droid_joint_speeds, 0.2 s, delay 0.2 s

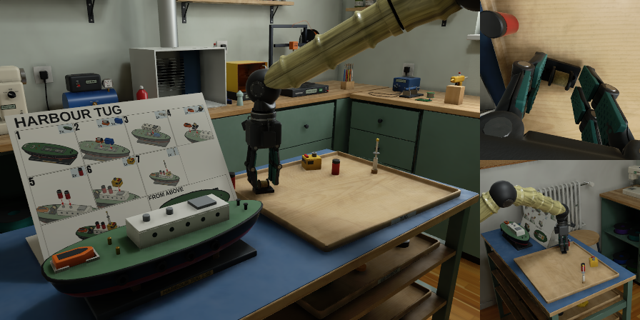R joints 134 38 15 81 -43 -60 50, 821 -509 45, -1 0 -100, -68 -73 0, 44. Torso joints 545. Camera 363 333 407, 50 -80 -31, -85 -53 -1

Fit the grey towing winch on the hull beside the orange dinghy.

[0.00, 0.00, 0.00, 0.00, 0.00, 0.00, 0.00, 0.60, 0.000]
